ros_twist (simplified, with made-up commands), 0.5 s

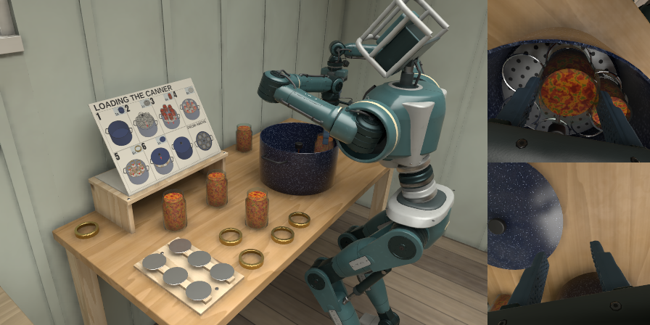R 439 -331 251, -1 0 -100, -99 -11 1, 50. L 293 -21 184, 1 1 -100, -49 87 1, 66. Base. Camera -336 1241 765, 57 -69 -45, -77 -64 1

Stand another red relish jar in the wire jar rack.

right_twist: {linear: {x: 0.000, y: 0.000, z: 0.000}, angular: {x: 0.00, y: 0.00, z: 0.00}}
right_gripper: {position: 0.050}
left_twist: {linear: {x: 0.003, y: 0.001, z: -0.042}, angular: {x: 0.00, y: 0.00, z: 0.00}}
left_gripper: {position: 0.056}
cmd_vel: {linear: {x: 0.000, y: 0.000}, angular: {z: 0.000}}
